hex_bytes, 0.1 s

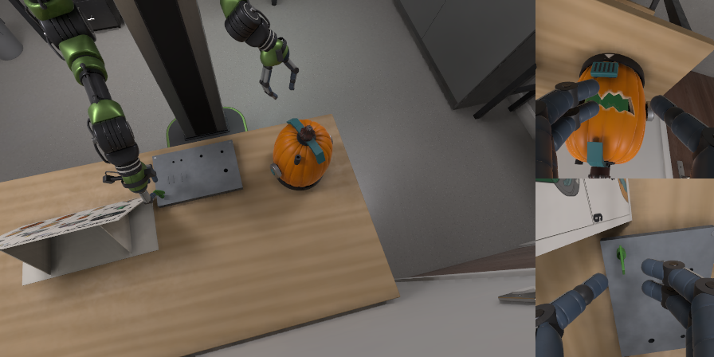R -350 837 289, -2 100 7, -22 -7 97, 31, tips 0 -25 145, 12 24 146, -12 24 147. L 50 767 598, 23 86 -45, 89 0 46, 48, tips 0 34 146, 12 -32 146, -12 -32 147. Base. Camera 959, 0 93 36, 100 -1 0

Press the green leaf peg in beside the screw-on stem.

7FE7F887D800800800D3C80084C7E78007D07F38007C17E68008008008008008009D2800800800800800800800800800800800800
